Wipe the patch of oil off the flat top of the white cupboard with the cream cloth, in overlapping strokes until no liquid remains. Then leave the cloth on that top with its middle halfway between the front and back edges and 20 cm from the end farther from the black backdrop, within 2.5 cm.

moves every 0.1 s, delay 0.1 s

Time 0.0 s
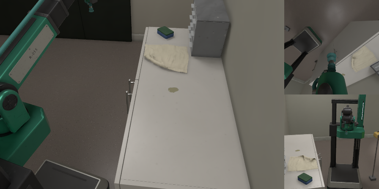C544 R437630536499600502565499576040e427590513

hold
R505501499502502500500
R512503499504504499500
R523506497507508498500
R534508495510511498500
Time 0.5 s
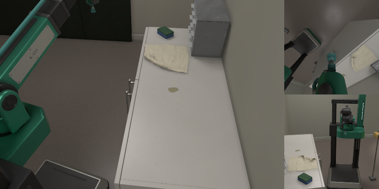C544 R442632535501600508569494572040e431592510

R543510494512513497500
R549512493512515496500
R551514492512515496500
R551515492511514496500
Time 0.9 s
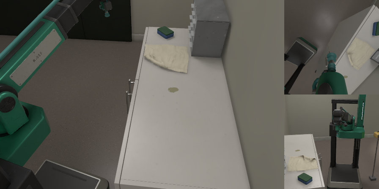C544 R462637533508597524582480554040e445597501

R550515491511514495500
R551516491512514495500
R550517491512514494500
R550518492511514494500
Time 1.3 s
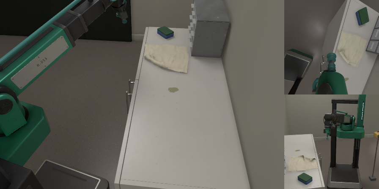C544 R481643529519591536588468534040e455603495

R549518492510513494500
R549519492511512494500
R548520493511512493500
R549523494511512493500
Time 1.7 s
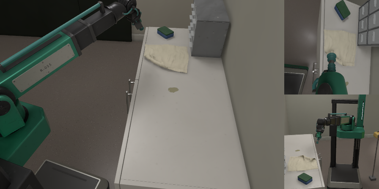C544 R505652526536581546589456508040e469616487

R547524495510512493500
R546525497510512493500
R542526499510511492500
R537525501510509492500
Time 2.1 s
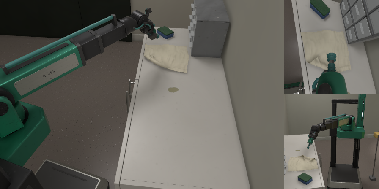C544 R524663525552570550584447486040e480630485

R528521502509508493500
R519515502508506495500
R510509501505503497500
hold
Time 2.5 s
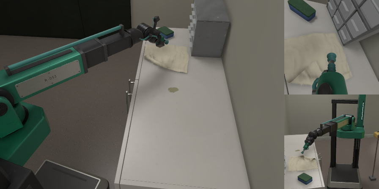C544 R533670526561559552578443473040e484640484

hold
R500501501
R503506503
R506514505
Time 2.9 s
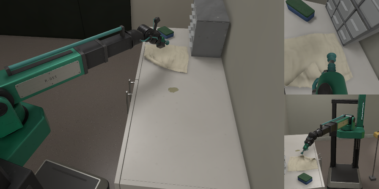C544 R534671526561559552578443473040e485642485

R508523506500501499500
R508531507
R506532506
R504530503
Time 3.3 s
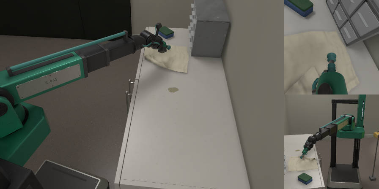C544 R537682529562559552577443472040e488652488

R502524501
R501518500
R500515500
R500510500
